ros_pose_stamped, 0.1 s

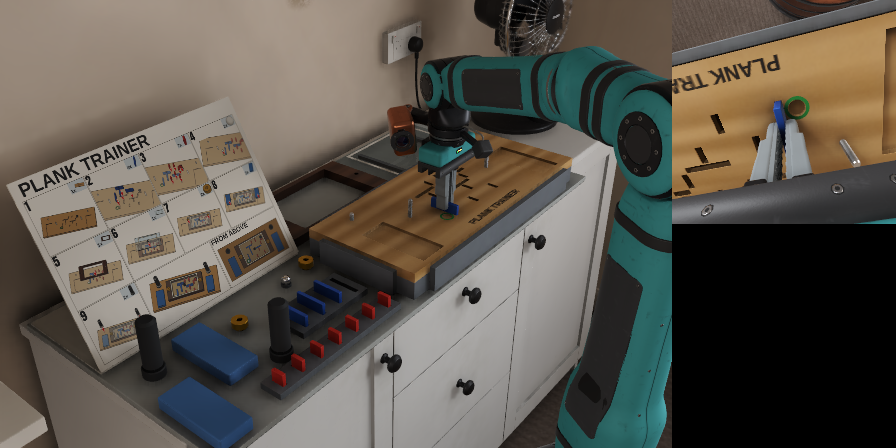R 533 -42 83, 0 0 -100, -42 91 0, 6. Camera -563 661 792, 79 -35 -50, -42 -91 -3
pose: {position: {x: 0.5330, y: -0.0423, z: 0.0830}, orientation: {x: 0.213, y: -0.977, z: 0.000, w: 0.000}}
gripper: {position: 0.0060}

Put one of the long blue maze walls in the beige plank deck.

pose: {position: {x: 0.5325, y: -0.0419, z: 0.0829}, orientation: {x: 0.213, y: -0.977, z: 0.000, w: 0.000}}
gripper: {position: 0.0160}
